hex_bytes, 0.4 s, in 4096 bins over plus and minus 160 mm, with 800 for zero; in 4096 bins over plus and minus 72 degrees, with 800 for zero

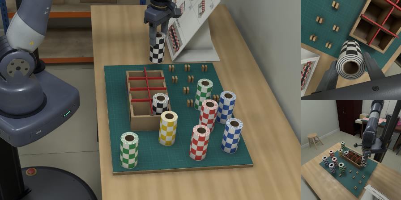R 73 811 1321, 1 100 0, -62 1 -78, 50. Base. Camera 1861, 4 63 77, 100 -6 0

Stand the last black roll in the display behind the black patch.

A47C475EA80080080094D800800800
